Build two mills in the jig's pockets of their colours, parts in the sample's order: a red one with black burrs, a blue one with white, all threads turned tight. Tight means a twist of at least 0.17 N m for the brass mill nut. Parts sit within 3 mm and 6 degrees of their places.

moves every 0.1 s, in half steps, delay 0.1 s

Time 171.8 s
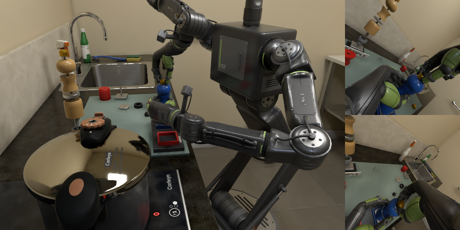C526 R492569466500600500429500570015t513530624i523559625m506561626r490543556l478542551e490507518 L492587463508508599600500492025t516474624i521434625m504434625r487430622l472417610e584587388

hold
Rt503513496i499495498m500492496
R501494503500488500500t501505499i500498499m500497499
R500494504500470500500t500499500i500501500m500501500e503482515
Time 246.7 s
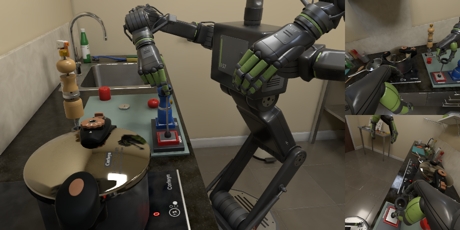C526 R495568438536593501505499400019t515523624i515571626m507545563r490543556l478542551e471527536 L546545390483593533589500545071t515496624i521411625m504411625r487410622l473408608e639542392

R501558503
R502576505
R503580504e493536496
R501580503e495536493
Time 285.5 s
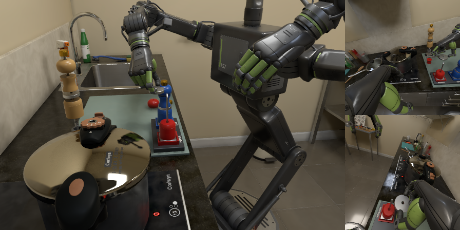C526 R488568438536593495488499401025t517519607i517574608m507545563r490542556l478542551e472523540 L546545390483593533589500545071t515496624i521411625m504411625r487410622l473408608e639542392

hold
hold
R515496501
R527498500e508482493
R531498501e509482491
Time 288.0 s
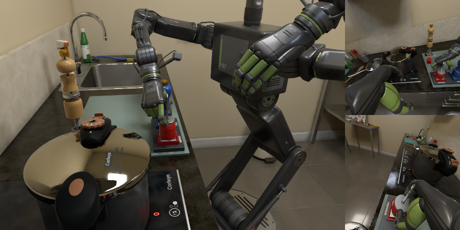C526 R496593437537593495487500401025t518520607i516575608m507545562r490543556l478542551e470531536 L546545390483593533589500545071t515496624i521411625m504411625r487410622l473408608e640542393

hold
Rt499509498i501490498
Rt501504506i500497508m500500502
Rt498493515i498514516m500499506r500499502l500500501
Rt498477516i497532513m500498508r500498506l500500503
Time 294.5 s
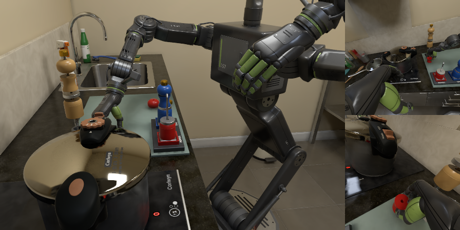C526 R453602428526593473427500431014t515527624i515567625m506544570r490540562l479540555e471536531 L546545390483593533589500545071t515496624i521411625m504411625r487410622l473408608e640542392

R558420523500470500500e499466531
R562420523500466500500m500500497r500501497l500501498e499474531
R566422525500466500500
R568424526501466498500m500500497l500501498
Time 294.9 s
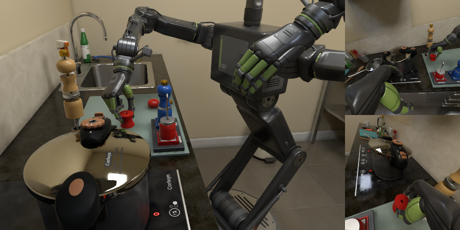C526 R465585432530593478443499418014t515527624i515567625m507544566r490540559l479540553e471528538 L546545390483593533589500545071t515496624i521411625m504411625r487410622l473408608e639542392

R568424526501464498500m500501498r499501499
R562428523500470500500
R555438520500478500500
R544452516501486498500t502523493m500501499r500501499e507476504
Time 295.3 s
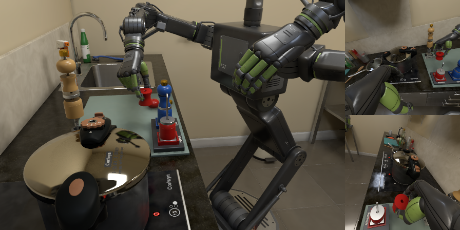C526 R480568438533593486465499406014t515527624i515567625m507544563r490542557l478541551e471525543 L546545390483593533589500545071t515496624i521411625m504411625r487410622l473408608e639542392

R528466512e508476502
R516480508500500500500e505486503
R506492505
hold
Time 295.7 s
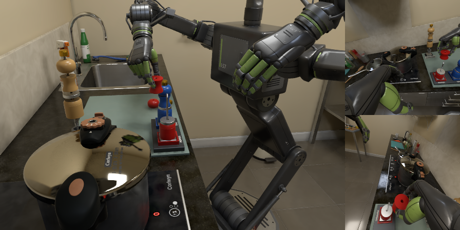C526 R487561440534593489471499404015t515527624i515567625m507545562r490542556l478541551e472520544 L546545390483593533589500545071t515496624i521411625m504411625r487410622l473408608e639542392

hold
hold
hold
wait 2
R516498499
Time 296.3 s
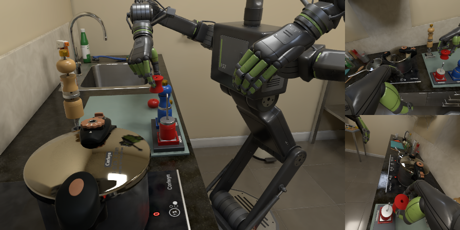C526 R487561440534593488470499404015t515527624i515567625m507545562r490542556l478541551e472520544 L546545390483593533589500545071t515496624i521411625m504411625r487410622l473408608e639542392

R530498495
R532498494
R529498497
R522498498
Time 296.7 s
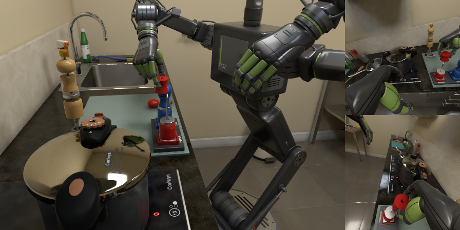C526 R493561438534593489470499404015t515527624i515567625m507545562r490542556l478541551e473518543 L546545390483593533589500545071t515496624i521411625m504411625r487410622l473408608e639542392

R516500499
R508502502
R503504504
R501506503
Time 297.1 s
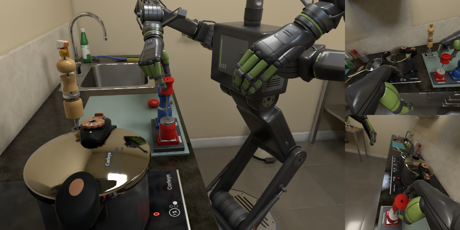C526 R495561438534593489470499404015t515527624i515567625m507545562r490542556l478541551e474518542 L546545390483593533589500545071t515496624i521411625m504411625r487410622l473408608e639542392

R501508503
R503510504
R503514504
R501524503
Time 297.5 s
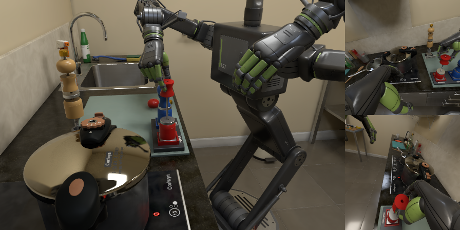C526 R495564437534593489470499404015t515527624i515567625m507545562r490542556l478541551e473519542 L546545390483593533589500545071t515496624i521411625m504411625r487410622l473408608e639542392

R500534504e498508495
R500550504e497512494
R501560503
R503558504
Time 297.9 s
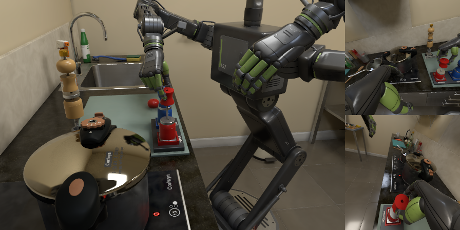C526 R495573437534593489470499405015t515527624i515567625m507545562r490542556l478541551e472523541 L546545390483593533589500545071t515496624i521411625m504411625r487410622l473408608e639542392

R500550504
R500534504
R503522504
R503510504
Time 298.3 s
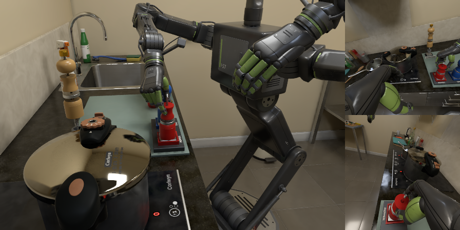C526 R495584437535593488470499405015t515527624i515567625m507545562r490542556l478541551e471526540 L546545390483593533589500545071t515496624i521411625m504411625r487410622l473408608e639542392

hold
hold
Rt500512497i502487497
Rt501500500i500499500
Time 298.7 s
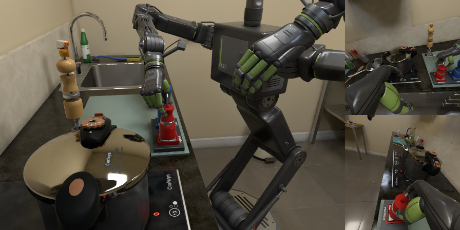C526 R495584437534593488470499405015t515527624i515567625m507545562r490542556l478541551e471526540 L546545390483593533589500545071t515496624i521411625m504411625r487410622l473408608e639542392

R501498503t500498500i500502500
Rt500496500i500504500
Rt500489500i500510500m500499503r500499502l500499502
Rt500482500i500517500m500499506r500497503l501497503
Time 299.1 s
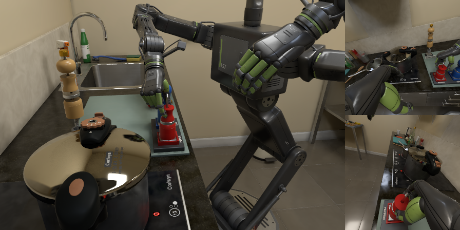C526 R495584437534593489470499405019t515524624i515570625m507545562r490542556l478541551e471526540 L546545390483593533589500545071t515496624i521411625m504411625r487410622l473408608e639542392

Rt500487500i500513500r500499506l500498505
Rm500500506r500499504
Rm500500505l500500502
Rm500499505r500500502l501500502
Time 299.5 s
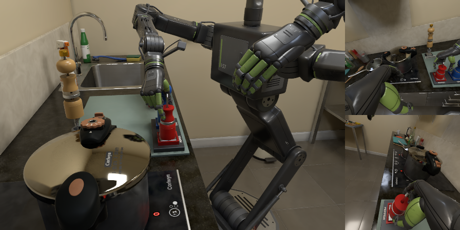C526 R495584437534593489470499405042t515508624i514586625m507544569r490540562l478539556e471526540 L546545390483593533589500545071t515496624i521411625m504411625r487410622l473408608e639542392

Rr500500502
Rr500500502l501500502
Rr500500502l500500502
R500496504r500500502
R497486505
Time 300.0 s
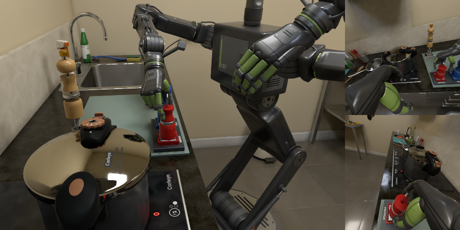C526 R495584437534593489470499405042t515508624i514586625m507543574r490540565l479539559e471526540 L546545390483593533589500545071t515496624i521411625m504411625r487410622l473408608e639542392

R490468506
R475456509
R458454516e498494521
R445462523500502500500
